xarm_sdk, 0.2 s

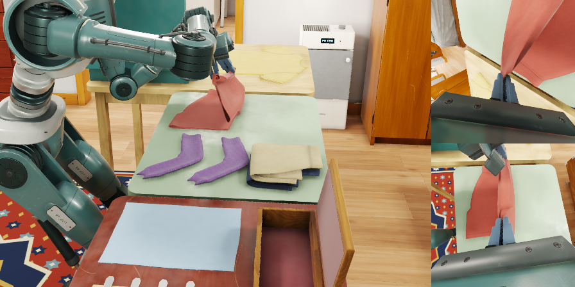R 413 117 898, 22 48 -85, 97 -6 22, 3. L 471 324 840, 51 24 -83, -86 12 -50, 4. Base. Camera 360 -1423 1414, 3 90 -43, 100 -4 0
right.set_servo_cartesian([413.3, 117.1, 897.7, 165.6, -28.8, 93.6])
right.set_gripper_position(25)
left.set_servo_cartesian([471.3, 324.1, 840.1, -149.0, 15.4, -89.1])
left.set_gripper_position(28)
base.move(0.0, 0.0, 0.0)

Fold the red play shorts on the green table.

right.set_servo_cartesian([387.0, 119.4, 885.7, 164.4, -27.9, 97.1])
right.set_gripper_position(16)
left.set_servo_cartesian([458.0, 325.7, 834.1, -148.8, 15.6, -89.0])
left.set_gripper_position(14)
